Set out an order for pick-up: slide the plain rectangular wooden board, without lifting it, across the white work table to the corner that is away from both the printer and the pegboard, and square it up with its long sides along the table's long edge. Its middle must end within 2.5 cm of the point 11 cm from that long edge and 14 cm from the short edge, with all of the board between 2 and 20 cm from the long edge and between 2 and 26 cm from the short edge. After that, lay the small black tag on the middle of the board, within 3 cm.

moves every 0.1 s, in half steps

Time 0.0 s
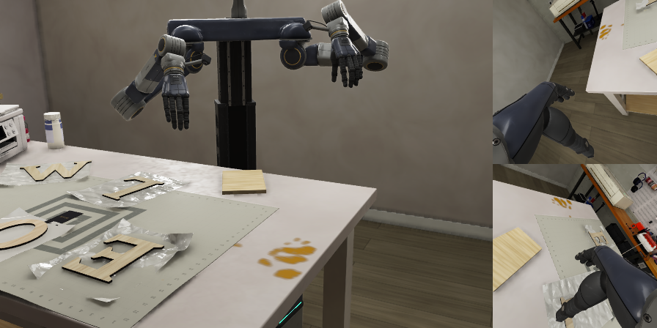C516 R452576621500600500519500402096t515488623i521606624m504606625r487607622l472604602e397572684 L574553659500600500481500598096t515512623i521394624m504394625r487393622l472396602e619540733

R500498502 L500498502
Lt500501499i500498499
Lt500508497i500491496m500495498r500498499
Lt499515492i500484491m500490494r500492495l499495497
Lt501520487i500478485m500481487r500485490l499489492
Lt502518486m500481486r500482488l498482484
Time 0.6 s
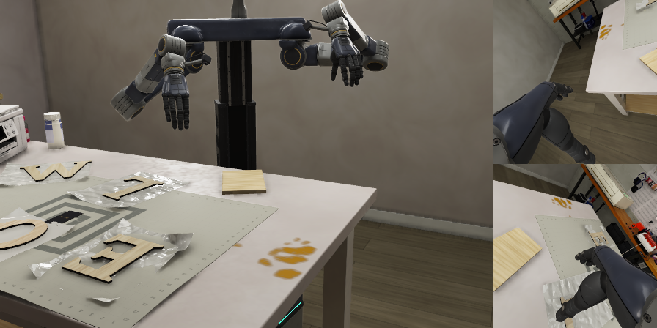C516 R452575621500600500519500402096t515488623i521606624m504606625r487607622l472604602e397572684 L574553659500600500481500598096t515525616i521381618m504384620r487386617l471391599e619540733

Lt499511490i500489489r500488491l499486487
Lt499506494m500493494r500492494
Lr500494495l499496495
Lt500500499l499497496
Rm500498500
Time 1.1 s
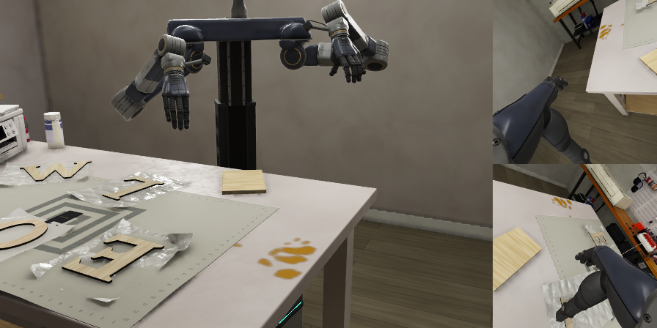C516 R452575621500600500519500402096t515488623i521606624m504606625r487607622l472604602e397572684 L574553659500600500481500598096t515536607i521370607m504370608r487370606l470377586e619540733

Ri498500500m500481499r500489501l500498501 Lr500499499
Ri496500500m500456485r500458494l502476507
Ri495500500m502444462r502436467l506446496
Rm502457456r503447447l507438468
Ri498500500m502480467r502475452l504460454
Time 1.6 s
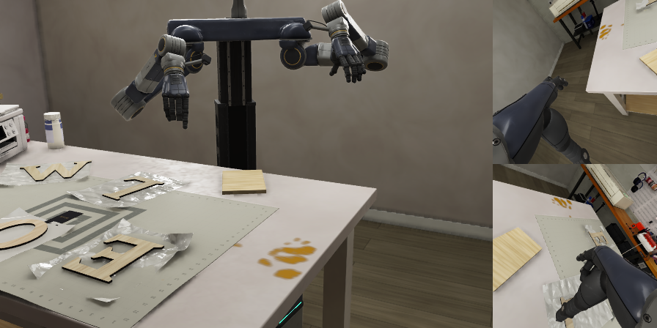C516 R452575621500600500519500402074t515488623i516605624m505548592r489544593l477552599e397572684 L574553659500600500481500598096t515536606i521370607m504370608r487369605l470377585e619540733

Rm501495486
Rm500498493l501500485
Rm500500495r500500498l501500497 Lt500499501i500502501m500501501r500501501l500500501
Rl501500498 L496502501500502500500t500497502r500504503l501501502
L490504499500504500500t500489508i500507504m500504502
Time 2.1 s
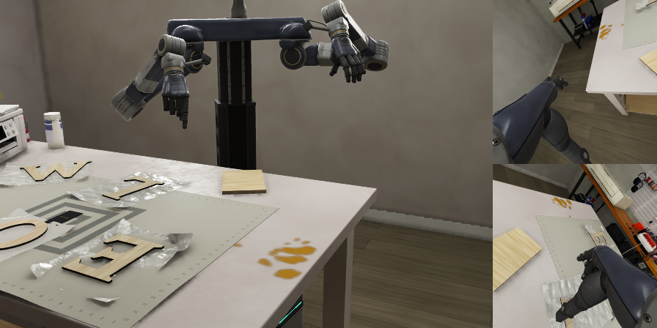C516 R452575621500600500519500402072t515488623i516605624m506543574r490540567l479539563e397572684 L574553659500600500481500598096t515536607i521372608m504370609r487370606l470377586e619540733

Rr500500499l500500498 L483508494500510500500t500497502i500501501m500501500
Rl500500498 L473514489500516500500t500489508i500506504m500504502r500501501
L462522481500522500500t500503499i500499501m500501502
L449528473498528500500t500495503i500503502m500502501
L441534470498532500500t500505497i500498499m500499500
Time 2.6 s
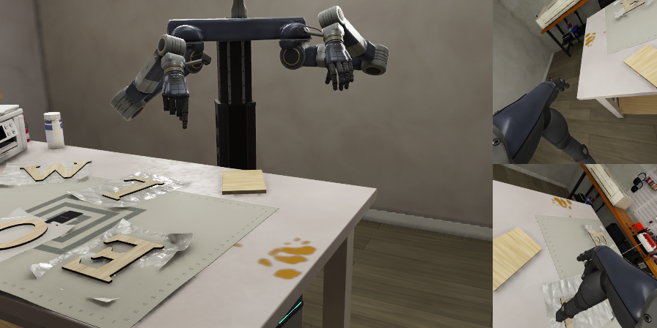C516 R452575621500600500519500402072t515488623i516605624m506543574r490540566l478539560e397572684 L565558655500600500499500600096t515529612i521375611m504374611r487373608l471379588e617544727

L436538468500536500500t500504497m500500501e483520462
L434540465500538500500t500505497
L432540465500538500500m500500501
L432540467498540500500t500501500
L434542467498540502500
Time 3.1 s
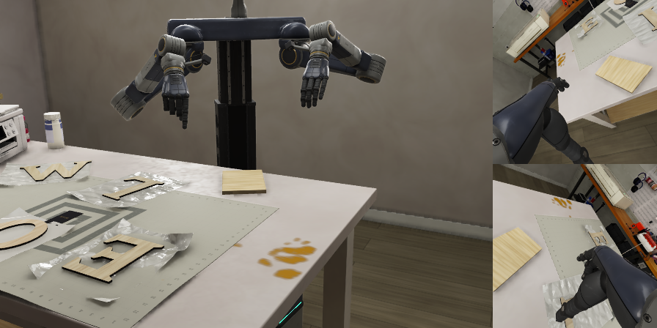C516 R452576621500600500519500402072t515488623i516605624m506543574r490540566l478539560e397572684 L547569645501600501534499594096t515532610i521375610m504373612r487373608l471379588e610551715

L436542466500538502500e469524458
L434542465500538500500e465518455
L434542467498538500500e463518457
L436544468498538502500
L436544468500538502500
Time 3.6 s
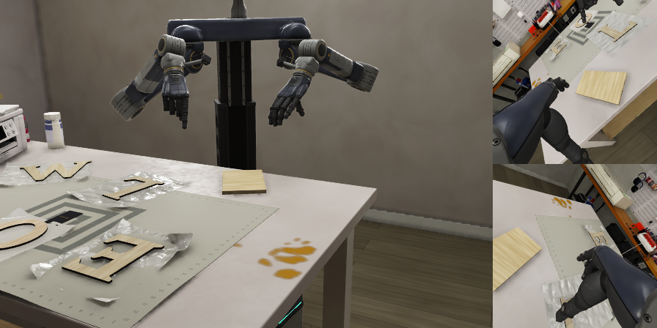C516 R452576621500600500519500402072t515488623i516605624m506543574r490540566l478539560e397572684 L529582635500600500566499575096t515533610i521375610m504373612r487373608l471379588e600556704

L436544468500538500500
L438546468498538500500
L438548468498538502500
L440550468498538502500
L442550468498540500500e432508461
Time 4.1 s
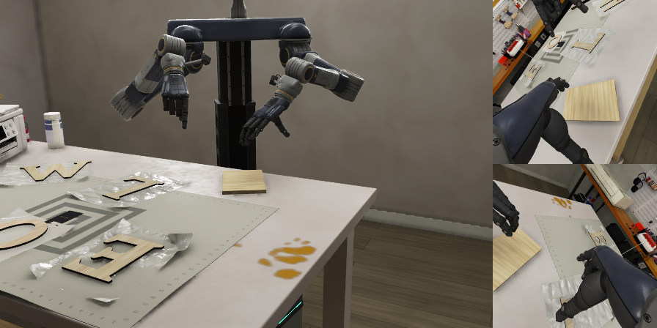C516 R452576621500600500519500402072t515488623i516605624m506543574r490540566l478539560e397572684 L511595626500600501588500547096t515533610i521375610m504373612r487373608l471379588e584562693

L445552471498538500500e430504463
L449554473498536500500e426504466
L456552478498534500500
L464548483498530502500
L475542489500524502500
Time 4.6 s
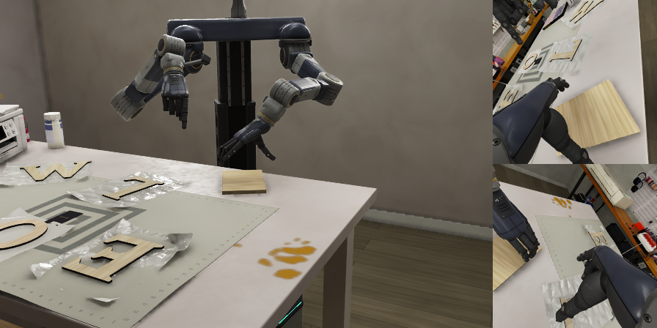C516 R452576621500600500519500402072t515488623i516605624m506543574r490540566l478539560e397572684 L499608619500600500598499518096t515533610i521374610m504373612r487373608l471379588e565563685

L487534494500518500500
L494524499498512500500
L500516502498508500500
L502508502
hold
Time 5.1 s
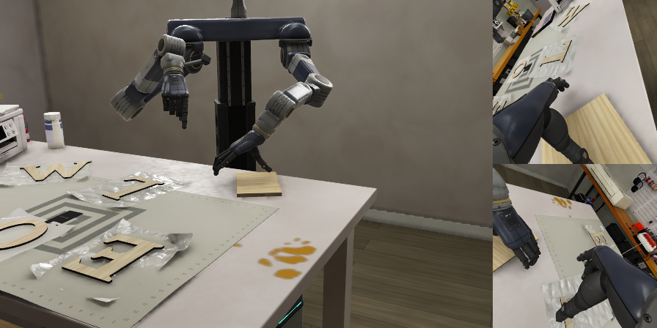C516 R452576621500600500519500402072t515488623i516605624m506543574r490540566l478539560e397572684 L495616618500600500600500504096t515533610i521374610m504373612r487373608l471379588e557563683

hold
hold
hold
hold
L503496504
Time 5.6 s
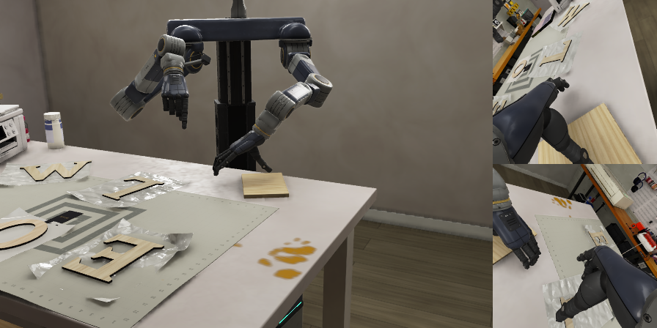C516 R452576621500600500519500402072t515488623i516605624m506543574r490540566l478539560e397572684 L495616618500600500600500505096t515533610i521374610m504373612r487373608l471379588e557563683

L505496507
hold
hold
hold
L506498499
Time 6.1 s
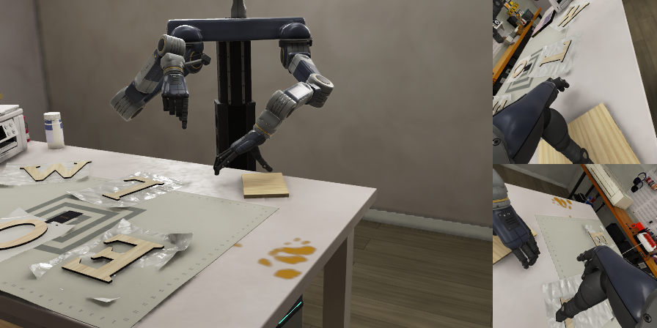C516 R452576621500600500519500402072t515488623i516605624m506543574r490540566l478539560e397572684 L496616618500600500600500505096t515533610i521374610m504373612r487373608l471379588e558564684

L513498496
L526498489
L536498484
L541498481
L543500479
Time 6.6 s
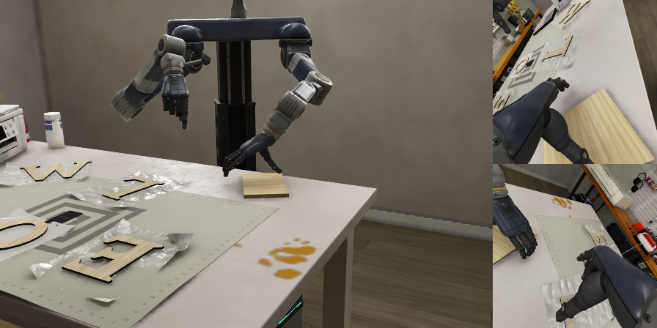C516 R452576621500600500519500402072t515488623i516605624m506543574r490540566l478539560e397572684 L504616613500600500600500505096t515533610i521374610m504373612r487373608l471379588e557562683

L543500479
L539504481
L528516489
L514526500
L505524505
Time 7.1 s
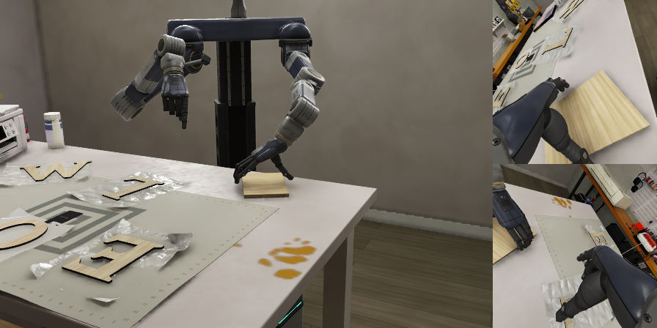C516 R452576621500600500519500402072t515488623i516605624m506543574r490540566l478539560e397572684 L511620609500600500600500505096t515533610i521374610m504373612r487373608l471379588e550558681

L503514506
L501506506
hold
hold
Lt500497503i500503503m500505504r500504503l501504505
Lt500490507i500511509m500513509r500512509l501512510
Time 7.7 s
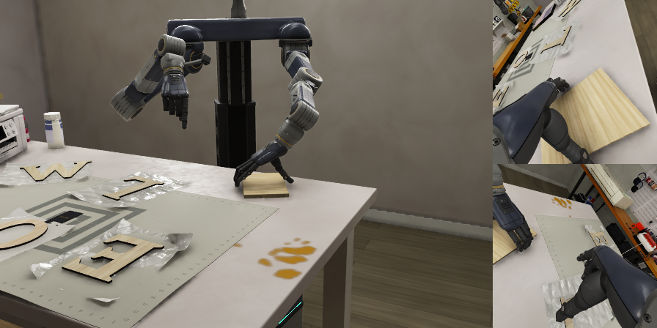C516 R452576621500600500519500402072t515488623i516605624m506543574r490540566l478539560e397572684 L511622609500600500600500505096t515533610i521375611m504373612r487373608l471379588e548558681

Lt500488508i500512509m500513509r500512509l501511510
Lt500490506i500512508m500511507r500512508l500504503
Lt500497502i500505503r500505503l500503502
Lt500503497m500502500r500501500l500504503
R502500502 Lt500500498i500505501m500502499r500501500
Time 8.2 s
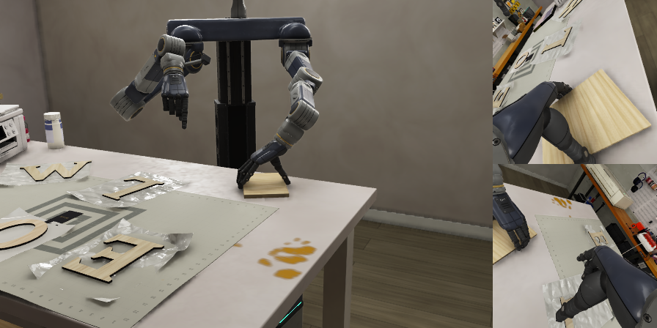C516 R451576621500600500519500402072t515488623i516605624m506543574r490540566l478539560e397572684 L511621609499600500600501504096t515525616i521385619m504384621r487386617l472393600e549558681

Lt500496501i500508504m500506502l500501501
Lt500491504i500508503l500503502
Lt500492504i500509504
Lt499491503i500511504m500507502r500502501
L503502506t498491503i500512505r500503501
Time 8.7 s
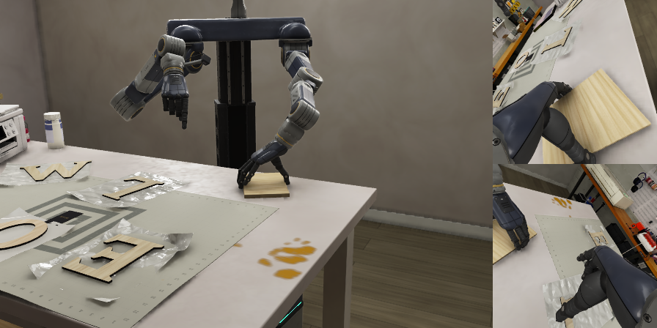C516 R452576621500600500519500402072t515488623i516605624m506543574r490540566l478539560e397572684 L511621609499600500600501505096t516522617i521385620m504385621r487385617l472396602e549558681

L508502503500496498500t498491503i500513505m500508502
L514502500500492498500t498490503i500514505r500504501
L527502495500484498500t498489503
L537502493500474500500t498488504i499515505m500509502
L548502490500468500500t498487504
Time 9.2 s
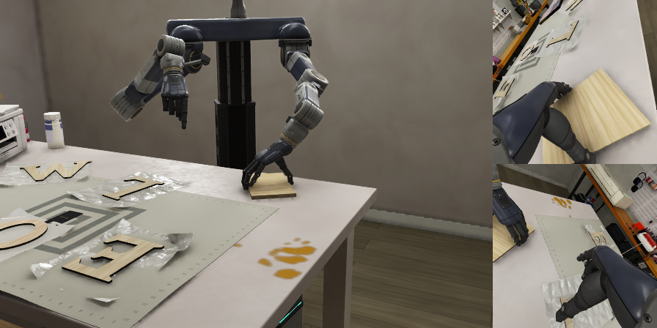C516 R451576621500600500519500402072t515488623i516605624m506543574r490540566l478539560e397572684 L515621607500600500599500516096t516522618i521385620m504385621r487385617l472396603e556561682

L552502488500466500500t498486504i499516505e557514515
L552502486500464498500t498484505i500516506
L550502486500464500500
L550502486500462500500
L552502486500462500500
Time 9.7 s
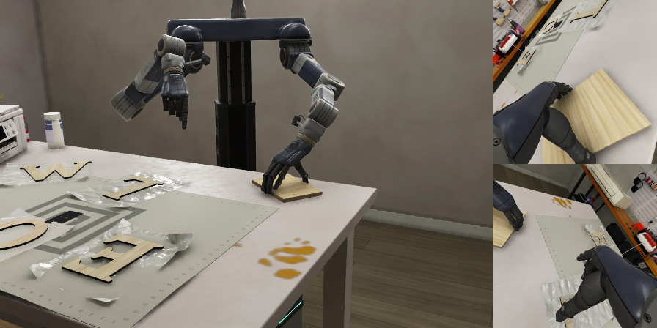C516 R451576621500600500519500402072t515488623i516605624m506543574r490540566l478539560e397572684 L526621603499600500590500544096t516522618i521385620m504386621r487386617l472396603e569564686

L554502485498464500500
L554502485498464498500t497484505i499515505r501504502
L552502484500462498500
L550502484500462500500
L550502486500464500500r500506502
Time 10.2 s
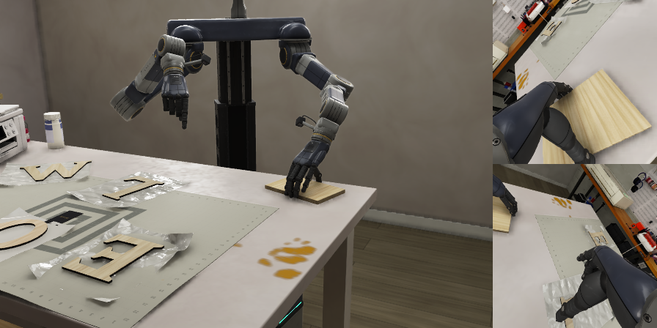C516 R452576621500600500519500402072t515488623i516605624m506543574r490540566l478539560e397572684 L539621598500600500570500571096t514523618i522386620m505386622r488386617l472396603e577565690

L550502486500466500500e515492506
L544502487500470500500
L535502490500476498500t500483505
L523502495500482498500
L516502498500488500500
